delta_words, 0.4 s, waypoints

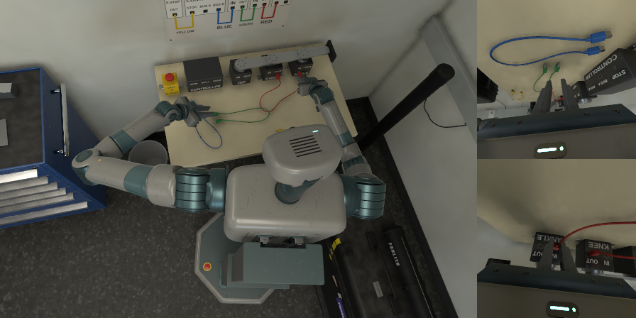R 421 1352 940, -18 60 78, -97 1 -22, 15. L -23 1316 715, 62 67 41, -55 0 84, 24. Base. Camera 1395, 8 93 35, 100 -8 0

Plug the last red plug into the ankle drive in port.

R left 2 away 12 close 15 L right 0 tipaway 0 B500500500
